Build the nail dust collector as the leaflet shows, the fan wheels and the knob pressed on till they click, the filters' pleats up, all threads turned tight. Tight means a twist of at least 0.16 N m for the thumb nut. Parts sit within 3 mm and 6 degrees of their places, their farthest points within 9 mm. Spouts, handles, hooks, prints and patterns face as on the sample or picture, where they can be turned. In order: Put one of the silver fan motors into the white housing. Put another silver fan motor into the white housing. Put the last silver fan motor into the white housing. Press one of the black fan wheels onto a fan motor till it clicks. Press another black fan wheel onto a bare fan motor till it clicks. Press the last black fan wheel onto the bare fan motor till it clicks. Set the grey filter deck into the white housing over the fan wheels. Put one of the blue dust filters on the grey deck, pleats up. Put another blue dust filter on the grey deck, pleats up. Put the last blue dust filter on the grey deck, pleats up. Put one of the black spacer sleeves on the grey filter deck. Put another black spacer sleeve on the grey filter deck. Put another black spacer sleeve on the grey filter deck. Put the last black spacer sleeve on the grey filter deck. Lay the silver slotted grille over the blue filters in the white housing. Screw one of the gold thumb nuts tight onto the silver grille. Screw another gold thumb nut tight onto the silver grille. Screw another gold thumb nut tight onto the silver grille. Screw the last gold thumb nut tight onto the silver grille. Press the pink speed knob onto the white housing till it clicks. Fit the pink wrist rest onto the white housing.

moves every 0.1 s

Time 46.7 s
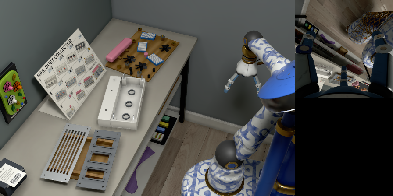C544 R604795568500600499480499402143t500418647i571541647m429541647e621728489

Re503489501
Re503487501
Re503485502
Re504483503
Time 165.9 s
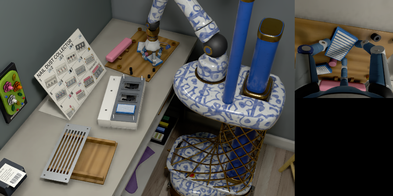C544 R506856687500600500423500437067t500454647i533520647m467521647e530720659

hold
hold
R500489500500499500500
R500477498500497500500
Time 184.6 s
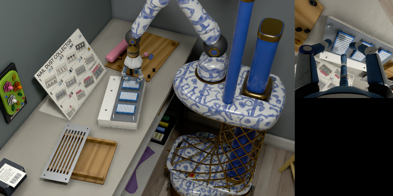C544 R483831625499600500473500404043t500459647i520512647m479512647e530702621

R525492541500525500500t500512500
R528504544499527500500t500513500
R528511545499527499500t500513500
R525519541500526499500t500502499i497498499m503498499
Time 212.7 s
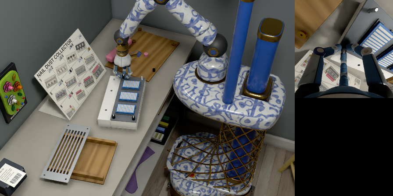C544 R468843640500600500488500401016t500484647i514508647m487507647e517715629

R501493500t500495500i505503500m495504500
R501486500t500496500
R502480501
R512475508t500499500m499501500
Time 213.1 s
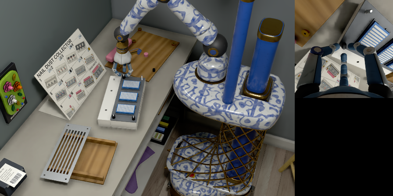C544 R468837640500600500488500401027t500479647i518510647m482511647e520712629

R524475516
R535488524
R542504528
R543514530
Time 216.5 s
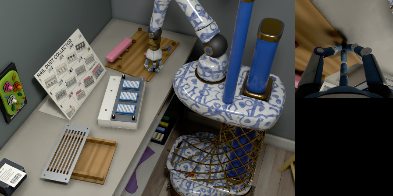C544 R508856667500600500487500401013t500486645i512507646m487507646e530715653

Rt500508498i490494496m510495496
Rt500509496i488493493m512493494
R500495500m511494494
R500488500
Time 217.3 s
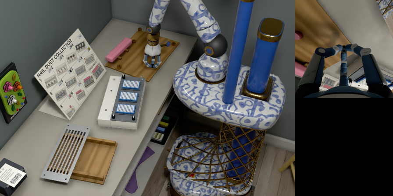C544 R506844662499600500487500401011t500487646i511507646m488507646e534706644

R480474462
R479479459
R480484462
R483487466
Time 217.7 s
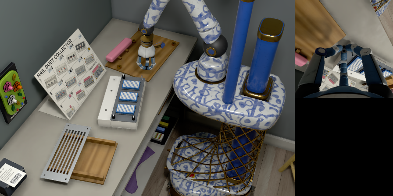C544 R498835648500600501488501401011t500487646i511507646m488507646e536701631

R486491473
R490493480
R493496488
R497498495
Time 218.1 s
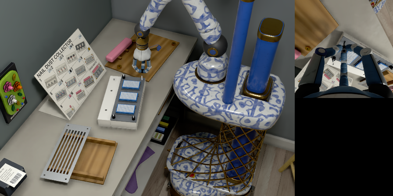C544 R493831637500600501488501401011t500487646i511507646m488507646e536699625

hold
hold
hold
hold
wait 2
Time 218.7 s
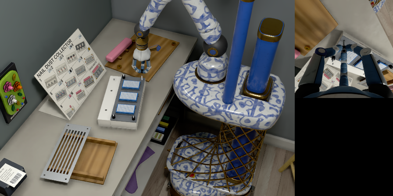C544 R493831637500600500488500401011t500487646i511507646m488507646e536699625

R499506500
R498512500
R498512500
R500508500
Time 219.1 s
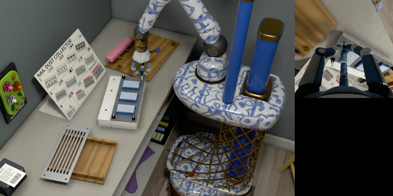C544 R492835637500600500488500401011t500487646i511507646m488507646e532701626

R501505500
R500505500
R500505500
R500505500
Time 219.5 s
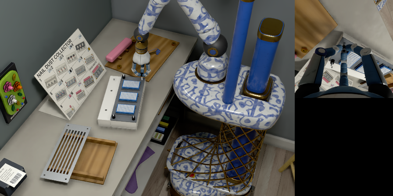C544 R492837637500600500488500401011t500487646i511507646m488507646e531703627

R500508500
R500510500m511495495
R500511500
R501510500
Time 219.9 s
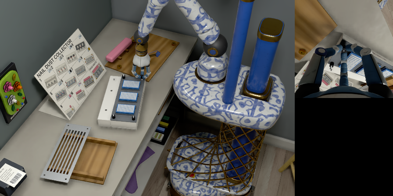C544 R492841637500600500488500401011t500487646i511507646m489507646e528705628

R501508500
R500506500
hold
hold
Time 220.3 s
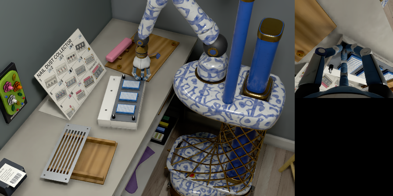C544 R492844637500600500487500401011t500488646i512507646m489507646e526707628

hold
Rt500506497i491496496m508496496
R500499500t500502499i497499499m503499499
Rt500499500i501500500m499500500
R500499500t500499500i501500500m499501500
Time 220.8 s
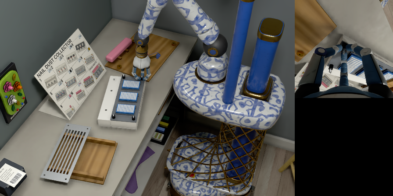C544 R492843637500600500488500401012t500487646i512507647m488507647e526706628

Rt500498500i501501500m499501500
R500498500t500498500i502501500m498501500
R500496500t500494500i505503500m495503500
R500492500t500494500m495503500
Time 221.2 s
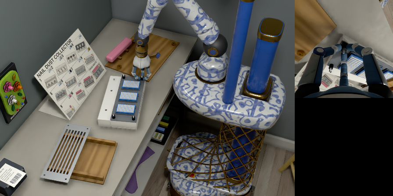C544 R492843637500600500488500401018t500483646i515509647m485509647e527706628

R500486500t500495500i504502500
R498481498
R485478489m499500500
R471478478
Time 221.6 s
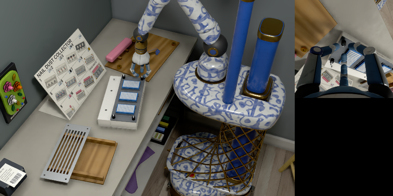C544 R490835635500600500487500401027t500479646i518511647m482511647e531702626

R464484471
R464491471499501500500
R469496476
R476498482
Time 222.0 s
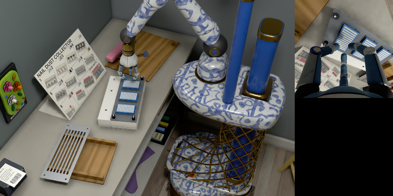C544 R476831623501600500487500401027t500479646i519511647m482511647e527704620

R487499489
hold
hold
hold
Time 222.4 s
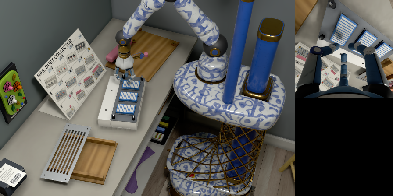C544 R472830621500600500487500401027t500479646i519511647m481511647e525705618

hold
hold
B500506500
B500516500
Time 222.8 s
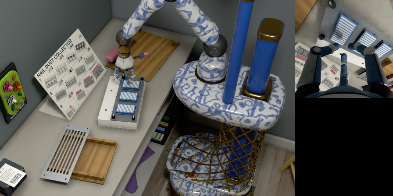C544 R472830620500600499487499401027t500479646i519511647m481511647e525705618

R499500499 B500528500
B500537500
B500542500
B500543501
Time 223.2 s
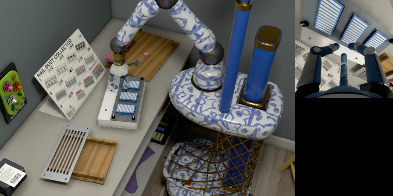C544 R466830605500600500487500401027t500479646i519511647m481511647e520705605

B500540501
B500535500
B500526500
B500516500
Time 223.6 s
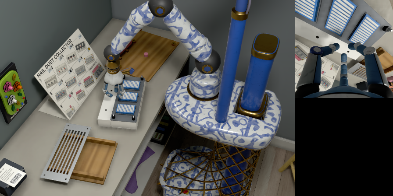C544 R461830592500600500487500401027t500479646i519511647m481511647e514705591

hold
hold
hold
hold
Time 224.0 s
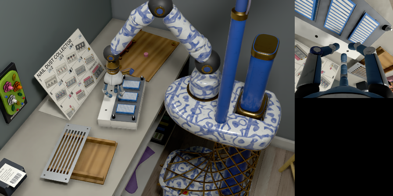C544 R461830592500600500487500401027t500479646i519511647m481511647e514705589

hold
R493501492t500495500i504503500m495503500
R485503483501501500500t500489500i509505500m491505500
R475505472t500485500i514508500m486508500
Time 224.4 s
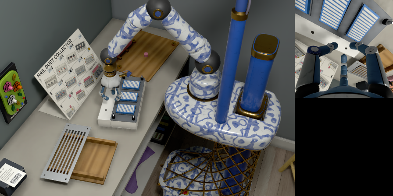C544 R458831588500600500486500401036t500474646i522513647m478513647e512707587

R469506465502501500500t500483500i516509500m484509500
R465507460502502500500t500482500i517510500m484509500
R463508458502502500500t500482500i517509500m484509500
R463508458502502500500t500482500i517509500m484509500
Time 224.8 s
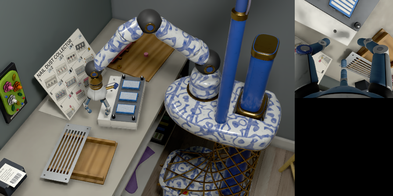C544 R442835570502600504484504401084t500449647i543525647m457525647e502716578

R463508458502502500500t500482500i516509500m483510500
R463508458502502500500t500482500i516510499m483510499
R463508458502502500500t500481500i516510499m483510499
R464509459502502500500t500483500i516509499m484509499
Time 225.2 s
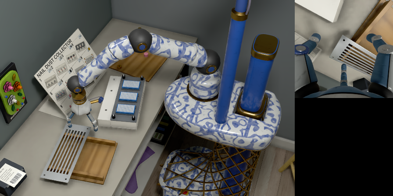C544 R428838554503600507481507402125t500429647i560535647m439535647e493731567

R465509460t500490500
R469510465501501501500t500495500i505503500m495503500
R474510471501501501500
R482511480501501501500
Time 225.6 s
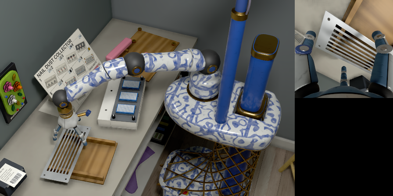C544 R415842538504599509479510403143t500418647i571541646m429541646e487753558

R488510487
R493506494
hold
hold
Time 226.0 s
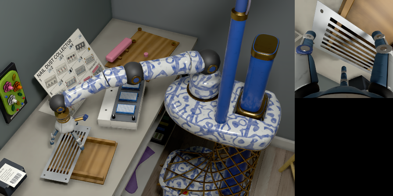C544 R413845536504599510479510403143t500418647i571541647m429541646e485764556

hold
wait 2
Rt500499499i504502498m496502498
hold
hold
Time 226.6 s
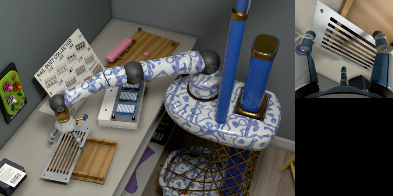C544 R413845536503599509479510403143t500417646i573542645m426542645e485764556

Ri502501499
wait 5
R501505500
R501509501
R501511501499500500500
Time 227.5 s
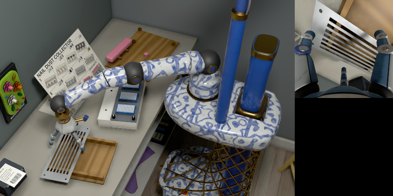C544 R413847536504599509479510403143t500417646i575543645m425543645e485764556

R500511501
R500509500
R500507500
R500505500
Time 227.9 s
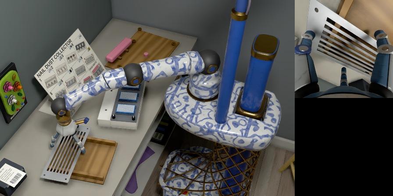C544 R413851536503600509479509403143t500417646i575543645m425543645e485766556

R500504501
hold
hold
hold
Ri495497501m506497501
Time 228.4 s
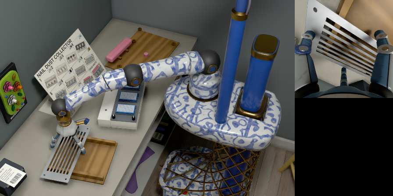C544 R413852536503600509479509403143t500417646i575543645m425543645e485767556

Ri492495503m509495503
Ri491495503m509495503
Ri491495502m511494502
Ri489495502m513493503
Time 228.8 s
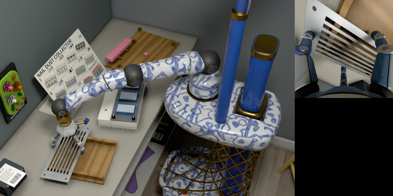C544 R413852536503600509479509403143t500417646i570539646m431539646e485767556

Rm512495503
Ri489498503m511498503
Rm511499503
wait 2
R500492500
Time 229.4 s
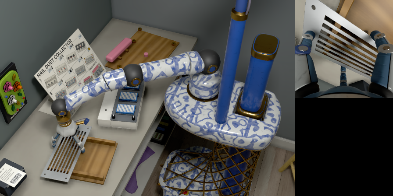C544 R413852536503600509479509403143t500417646i570537646m432537646e485767556

R502484501
R508473507
R516465515500499500500
R528467528
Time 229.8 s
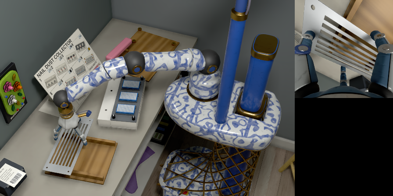C544 R417841541503600509480510403143t500417646i570537646m432537646e487752558

R539476538499499500500e522429517
R546484544499498499500
R548490545
R547494545500499499500
